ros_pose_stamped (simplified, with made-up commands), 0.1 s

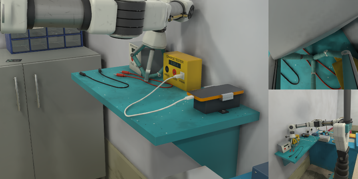R 613 183 -18, -13 19 -97, 56 -80 -23, 1, tips 0 -7 168, 6 3 168, -6 4 168. Camera 190 -1012 375, 29 91 -31, 95 -31 -1
pose: {position: {x: 0.6129, y: 0.1828, z: -0.0180}, orientation: {x: -0.947, y: -0.299, z: 0.034, w: 0.110}}
gripper: {position: 0.0008}
thumb: {thumb_x: 0.0000, thumb_y: -0.0066, thumb_z: 0.1682}
index: {index_x: 0.0059, index_y: 0.0035, index_z: 0.1681}
middle: {middle_x: -0.0059, middle_y: 0.0036, middle_z: 0.1681}

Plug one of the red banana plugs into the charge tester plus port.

pose: {position: {x: 0.6024, y: 0.1809, z: -0.0200}, orientation: {x: -0.948, y: -0.298, z: 0.035, w: 0.109}}
gripper: {position: 0.0000}
thumb: {thumb_x: 0.0000, thumb_y: -0.0068, thumb_z: 0.1668}
index: {index_x: 0.0011, index_y: 0.0005, index_z: 0.1677}
middle: {middle_x: -0.0009, middle_y: 0.0006, middle_z: 0.1671}
